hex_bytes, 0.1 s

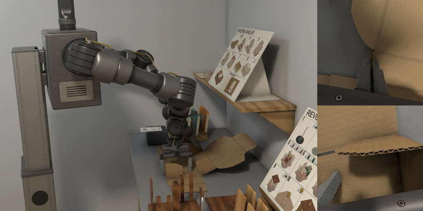R 60 698 1658, 2 100 0, -99 2 -11, 109. L 168 648 1854, 56 83 6, 11 0 -99, 2. Base. Camera 711, -1 23 97, 100 3 0

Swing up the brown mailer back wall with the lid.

8008008008008008000407DE8027C98048F07FBFFF800800800
